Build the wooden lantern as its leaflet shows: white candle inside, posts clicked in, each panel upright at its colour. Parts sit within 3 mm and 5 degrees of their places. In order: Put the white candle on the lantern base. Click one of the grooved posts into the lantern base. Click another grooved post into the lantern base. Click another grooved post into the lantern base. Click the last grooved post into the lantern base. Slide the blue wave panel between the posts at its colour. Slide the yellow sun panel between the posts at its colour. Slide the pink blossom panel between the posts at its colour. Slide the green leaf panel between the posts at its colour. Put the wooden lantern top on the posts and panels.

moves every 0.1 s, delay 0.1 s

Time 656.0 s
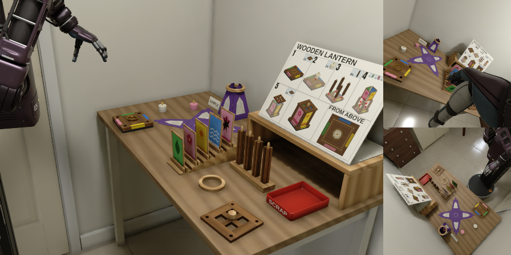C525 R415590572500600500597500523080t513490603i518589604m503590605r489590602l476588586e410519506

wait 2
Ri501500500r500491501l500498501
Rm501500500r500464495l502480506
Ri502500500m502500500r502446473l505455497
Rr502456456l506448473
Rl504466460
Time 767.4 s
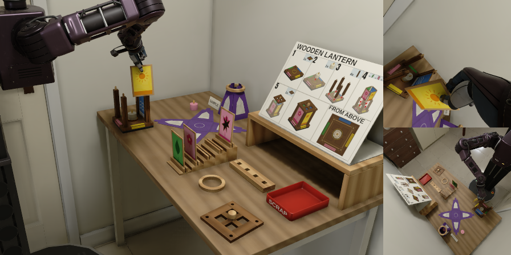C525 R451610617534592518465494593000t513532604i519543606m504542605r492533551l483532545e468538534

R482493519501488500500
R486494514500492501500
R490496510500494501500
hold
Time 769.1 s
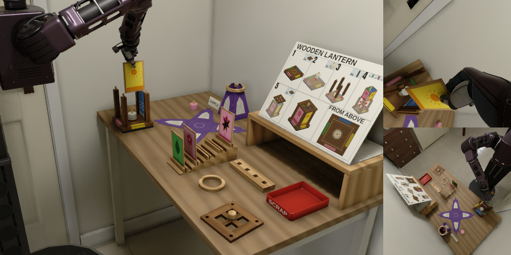C525 R444610624527594523446494584000t513532604i519543606m504542605r492533551l483532545e462532543

R499505500
R499504500
R499505500
R498505500
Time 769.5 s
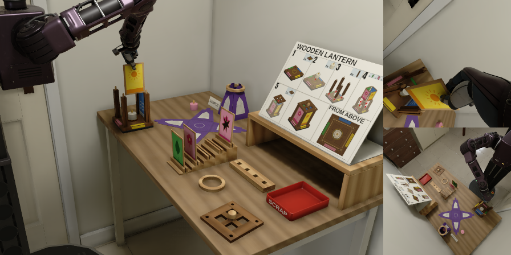C525 R444612624527594523446494584000t513532604i519543606m504542605r492533551l483532545e463535543

R498505500
R498505501
R499505501
R499504500
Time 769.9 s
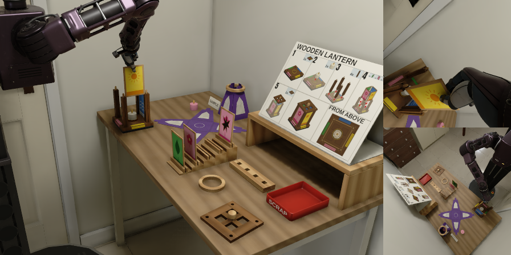C525 R444614624527594523447494584000t513532604i519543606m504542605r492533551l483532545e464537543

hold
hold
hold
R499506501
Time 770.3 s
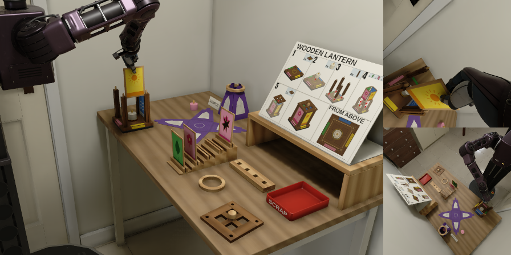C525 R444615624527594523446494584000t513532604i519543606m504542605r492533551l483532545e465538543

R499514501
R499522500
R499527500
R499530500
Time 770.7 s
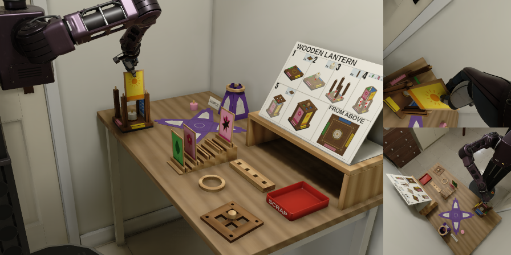C525 R444621624527594523446495584000t513532604i519543606m504542605r492533551l483532545e466544543

R499532500
R499532500
R498532500
R499528500
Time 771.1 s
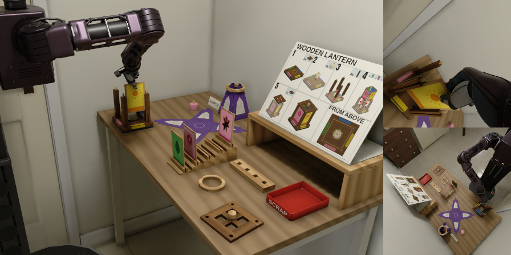C525 R444635624527594523447495584000t513532604i519543606m504542605r492533551l483532545e469561544

R499524500
R499518500
R498513500
R498507500
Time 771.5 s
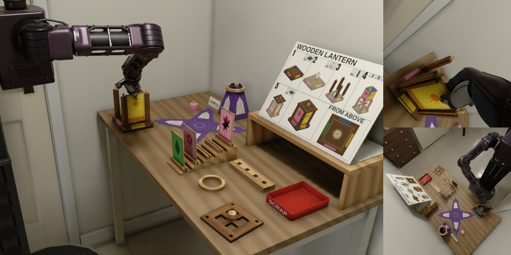C525 R444645624527594523447494584000t513532604i519543606m504542605r492533551l483532545e469569544

hold
hold
Rt502512495i498494497m500495497
Rt501504499i499498499m500498499
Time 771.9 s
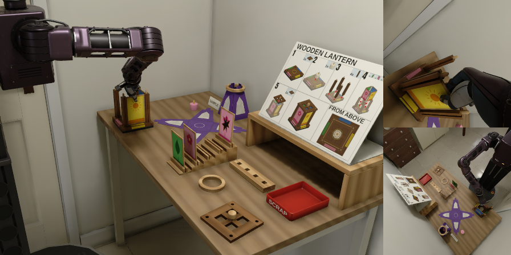C525 R444646624527594523447494584000t513532604i519543606m504542605r492533551l483532545e468570544

Rt500499500i500501500m500501500
Rt500497500i500503500m500503500
Rt500495500i500505500m500505500
Rt500493500i501512500m500509500r500500502l500500502
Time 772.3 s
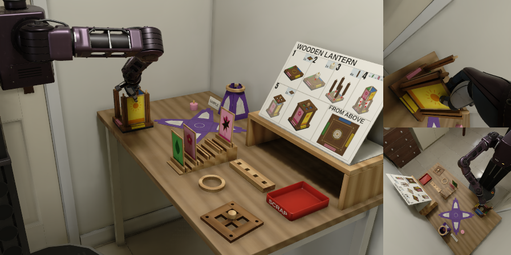C525 R444646624527594523447494584004t512529604i519546606m504545605r492533551l483532545e468570544

Rt500495501i501508500
Rt500499501i501504500m501505501l500500502
Rr500500502
Rl500500501
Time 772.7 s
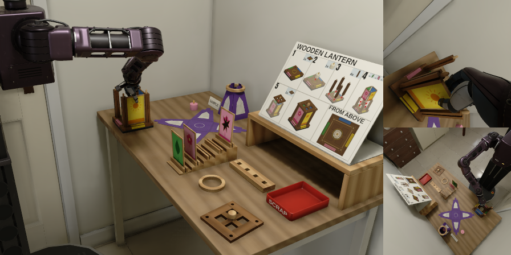C525 R444646624527594523447494584015t512525605i520553606m505553605r492533553l482532548e468570544

hold
Rr500500501
Rl501501501
hold
R499493501t500494500i500506500m500506500l500501501
R499482501
R502475496499503501500l500500501
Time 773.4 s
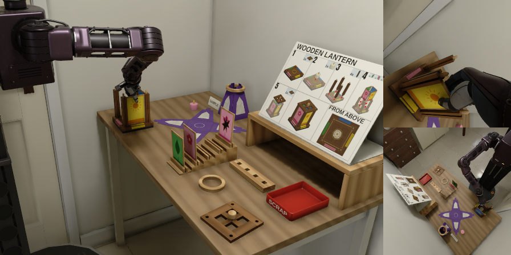C525 R444645624527593523447494584016t512525605i520554606m505554606r492533555l482532549e468569544

R507474488499509502500l500500501
R513479480498514502500
R518486474498517503500
R521493470498519504500
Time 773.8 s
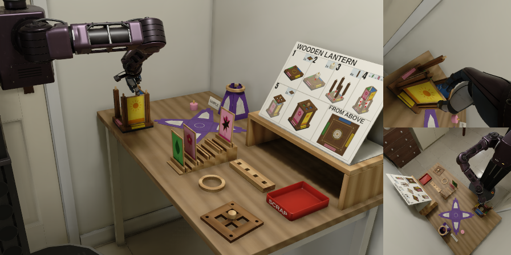C525 R448635620527594519456495590026t512520605i520559606m505559606r492533555l482532550e471562538

R521498469498519504500
R521499469498519504500
R521499470499519504500
R521500470499519504500
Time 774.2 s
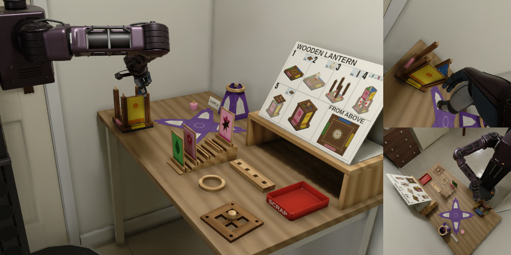C525 R459633605525597508486496599026t512520605i520559606m505559606r492533555l482532550e475564521

R521501469499519504500
R522501469499518503500e500500470
R522501470500518503500e498500471
R522501469500519504500
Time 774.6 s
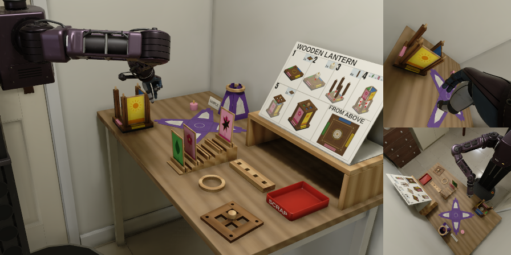C525 R469634592521598501513497599026t512520605i520559606m505559606r492533555l482532550e476565508

R522501469500519504500
R521502469501519504500
R521502469501519504500
R522502469501519504500
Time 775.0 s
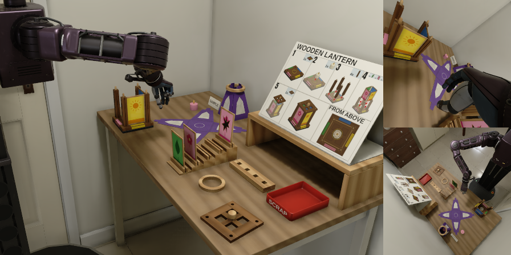C525 R477634581515599497537497593026t512520605i520559606m505559606r492533555l482532550e475566499

R522501469501519503500
R522501469502519503500
R522502469502519503500
R522502469502519503500
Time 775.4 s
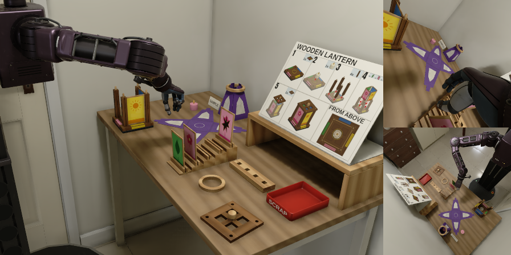C525 R487635568508600496561498579026t512520605i520559606m505559606r492533555l482532550e472567488

R521501470503518503500
R519501472503517503500
R516501476502514502500
R512501481501511501500
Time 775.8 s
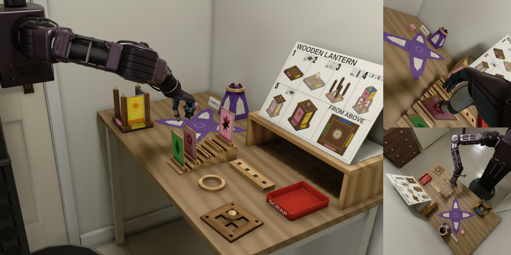C525 R498636554502600499581499558026t512520605i520559606m505559606r492533555l482532550e468568478

R509500487501508501500
R505500493501505501500
hold
hold
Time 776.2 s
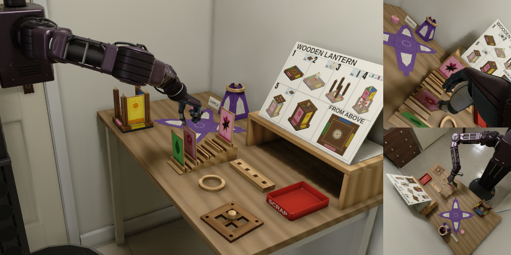C525 R501637549500600500587500549026t512520605i520559606m505559606r492533555l482532550e467568476

R499499501
hold
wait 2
R499506501t500507500i500493500m500494500
R498512502
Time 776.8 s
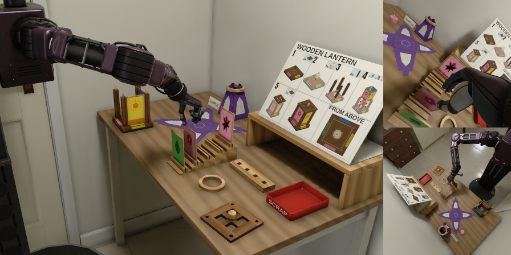C525 R502637549500600500587500549026t512520605i520559606m505559606r492533555l482532550e467568476

R498517502i500493500m500494500
R499520501t500506500i500493500m500494500
R499518501t500505500i500493500m500494500
R499513501t500505500i500493500m500494500
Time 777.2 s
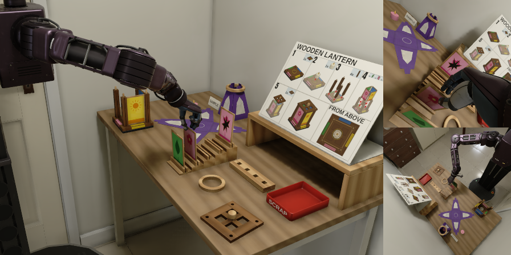C525 R501643549500600500587500549011t512527605i520551606m505552606r492533555l482532550e467571478

R499506500t500506499i500493499m500494499
Rt500506499m500494499
Rt500503499i499496499m500498499
Rt501510497i498494498m500497498r500501499l500501499
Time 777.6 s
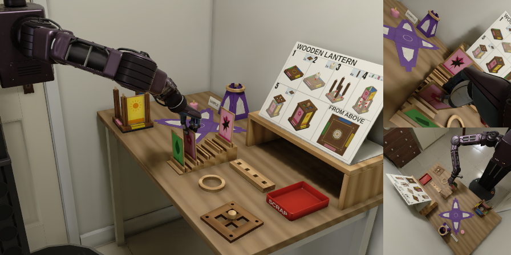C525 R501647550500600500587500549000t512532605i521544606m505545605r492533555l482532550e467572479

Rt502517493i497491496m499494496r500500497l501500498
Rt502519492i497490496m499493496
Rt502519492i497489495m499493496r500500498l501500498
Rr500500498l501500498
Rr500500498
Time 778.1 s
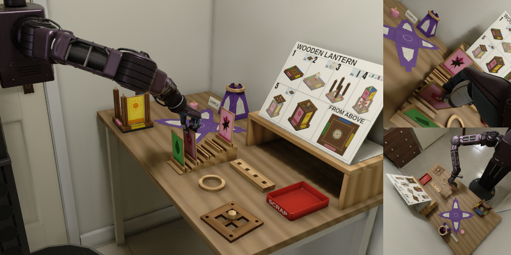C525 R501647549500600500587500549000t512533604i522544606m505544604r492534552l483533548e467572479

Rm500493497r500500498l500500498
hold
Ri496493498r500500498l501499499
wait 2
R499500501
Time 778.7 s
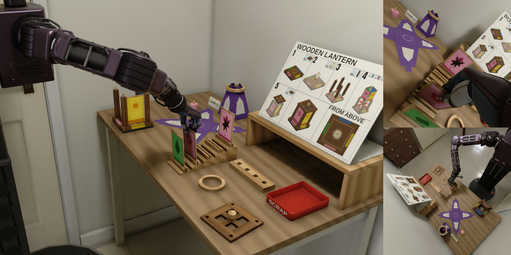C525 R501647549500600500587500549000t513533604i521544606m505544605r492533549l483532545e467572479

hold
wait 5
R499488500
R497476502
R489468513500500499500
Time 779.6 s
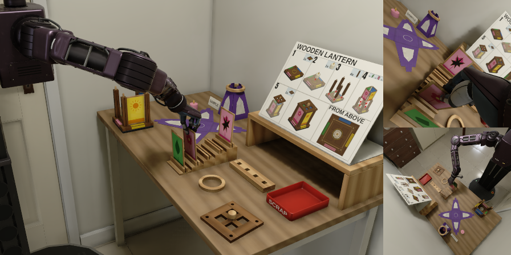C525 R501646550500600500587500549000t512533604i520544606m505544605r492533549l483532545e467572478

R479467525
R471470534500500499500
R467474539e513492526
R465478541500501499500
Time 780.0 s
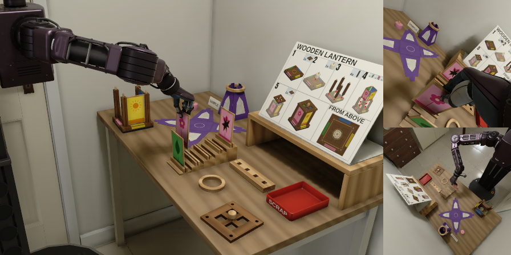C525 R492631560502600501587498549000t512533604i520544606m505544605r492533549l483532545e471567484

R464479542e515491542
R464481542e514481549
R463481542501500500500
R464482542501500499500
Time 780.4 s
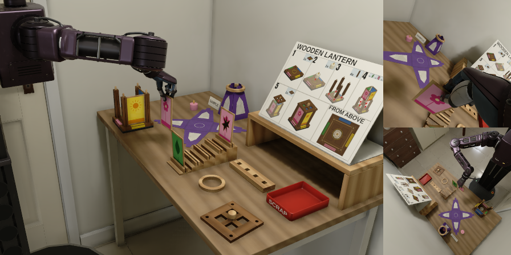C525 R479624574502600501587498549000t512533604i520544606m505544605r492533549l483532545e475563499

R464482542e499454565
R463482542e490440572
R465481541500501499500e481446566
R463483542e474458561
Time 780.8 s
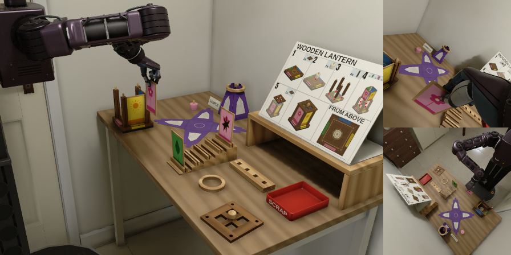C525 R463616591504600502587496549000t512533604i520544606m505544605r492533549l483532545e473548525

R464483541500501499500e466460559
R463484542e460465556
R463485542501500499500e464480547
R463487542501500499500e476504539
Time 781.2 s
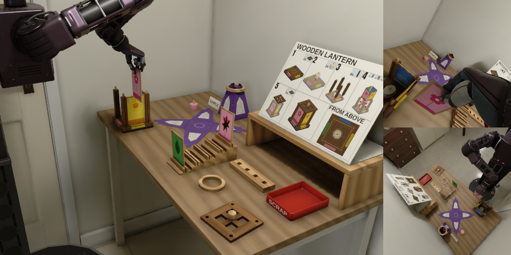C525 R446609610505600502588494547000t512533604i520544606m505544605r492533549l483532545e455530554

R465490540e482517534
R470495535
R475499529501500499500
R482504520
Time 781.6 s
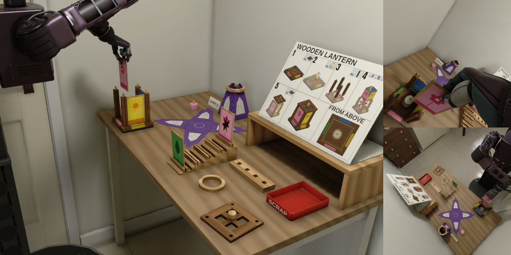C525 R433606624506600502588494547000t512533604i520544606m505544605r492533549l483532545e449534564

R489508511
R496506504
R499502501
hold
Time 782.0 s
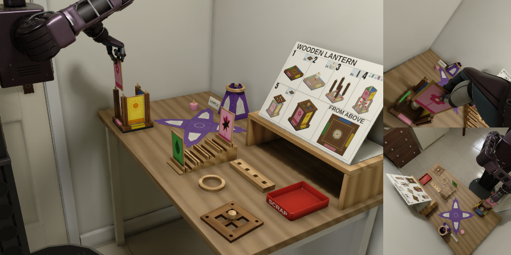C525 R428608630507600503588493547000t512533604i520544606m505544605r492533549l483532545e444537570

hold
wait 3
R500500499
R500500498
hold
